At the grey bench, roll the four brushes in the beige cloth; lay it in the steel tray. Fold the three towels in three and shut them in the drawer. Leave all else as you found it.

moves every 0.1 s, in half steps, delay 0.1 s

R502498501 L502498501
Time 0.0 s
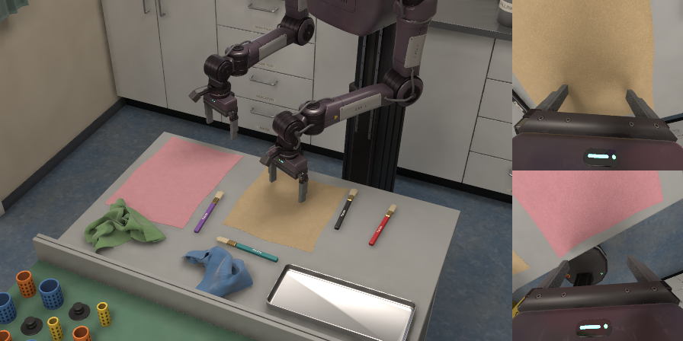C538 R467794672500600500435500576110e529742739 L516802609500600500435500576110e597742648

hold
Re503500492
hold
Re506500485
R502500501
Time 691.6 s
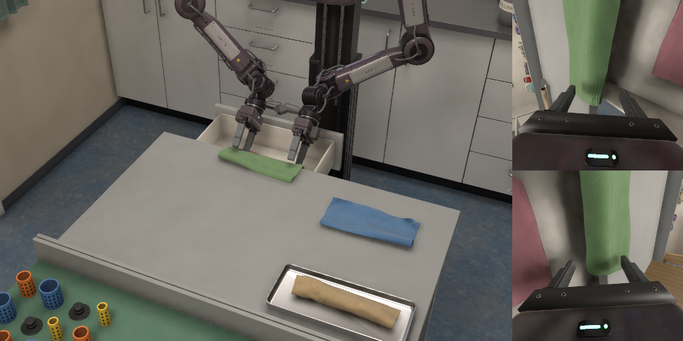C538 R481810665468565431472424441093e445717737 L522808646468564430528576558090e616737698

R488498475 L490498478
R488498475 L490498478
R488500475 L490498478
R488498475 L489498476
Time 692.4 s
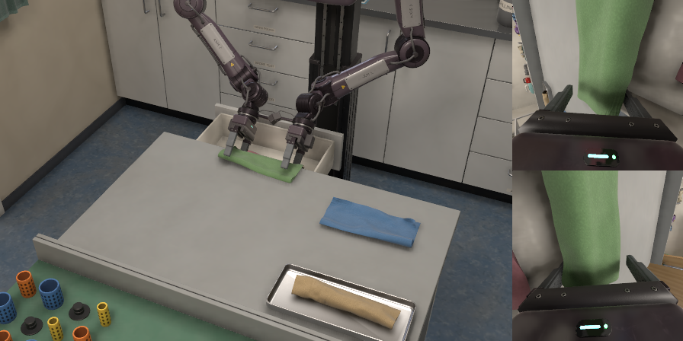C538 R476810654468564431473423442107e445717736 L517808636468565431528576558093e612738694

hold
hold
hold
R503498505500500500496 L503498505498500501496
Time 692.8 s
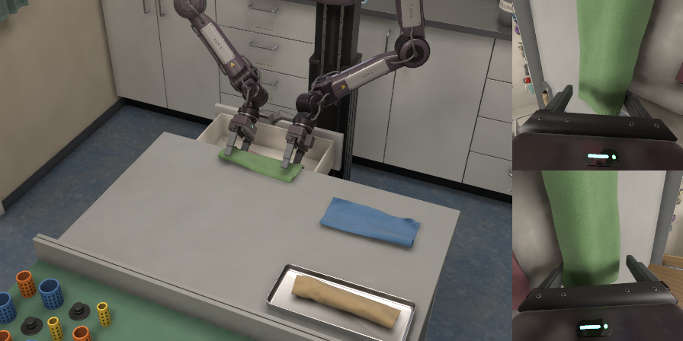C538 R476810654468564430473423442107e445717736 L517808637468565431528576558093e612738694

R503494510500502500490 L504496507498500501491
R505492513 L505496509
R507494512500500500485 L505496509501500502486
R507494512e497494495 L505496509
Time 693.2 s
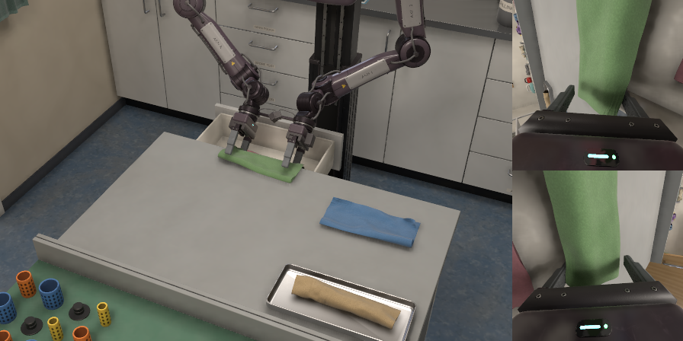C538 R476809656467564431472424442092e444717736 L518808638468564430527577558080e612738695

R506494511500500500493 L504496507500500500495
R505492509 L504496507
R506492511500500500493 L504496507498500501495
R506492511 L506494506
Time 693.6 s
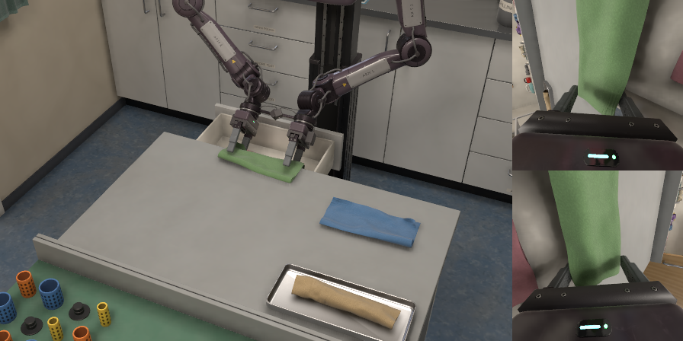C538 R477808658468565431472424442078e444716736 L518807639468564430527577558069e613737695

R506492511498500501492 L504494507500500500495
R506492511 L503494505
R506492511500500500491 L503494505500500500494
R505492509 L503494505
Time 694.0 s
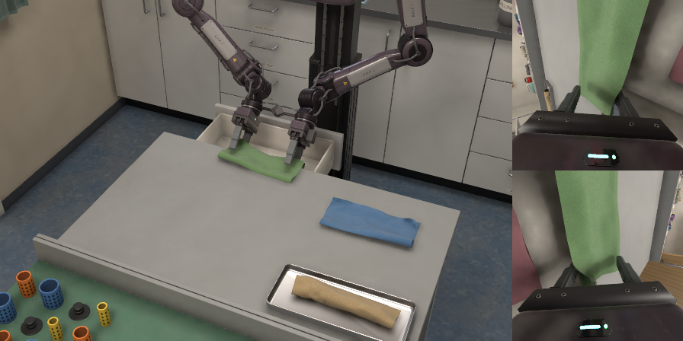C538 R478806660468564431472423442063e443715736 L519806640468564430527577558058e614737695

R505492509500500500491 L503494505500500500493
R504492507 L503492505
R503490505500500500491 L503492505500500500492
R503490505 L504494507
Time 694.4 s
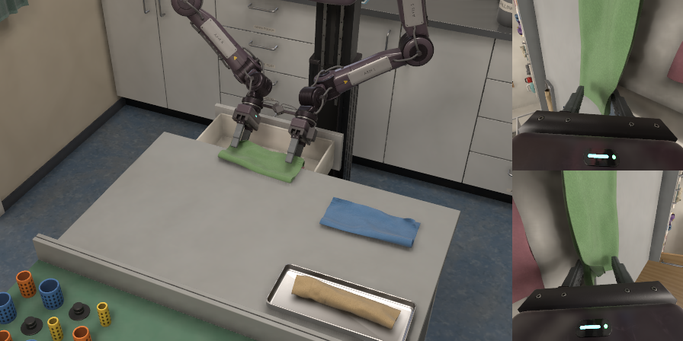C538 R479805661468564431472423442045e442715736 L519805641467564430527577558044e615737696

R502492504500500500491 L506494506500500500491
R503492501 L503492505
R503492501 L503492505
hold
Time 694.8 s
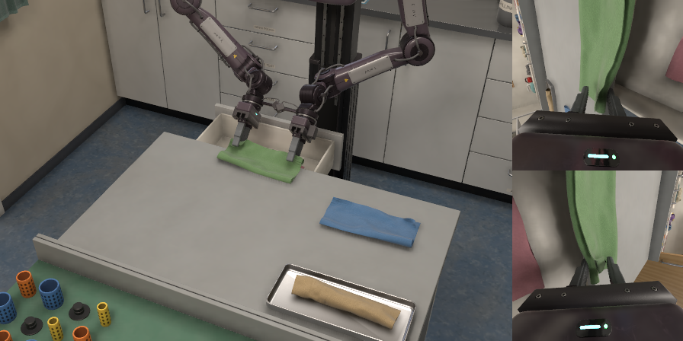C538 R479803662468565431472424442034e442714737 L520803642467564431527577558034e616737696

hold
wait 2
R501498502499500503493 L503498501498500501493
hold
R503498501500500500500
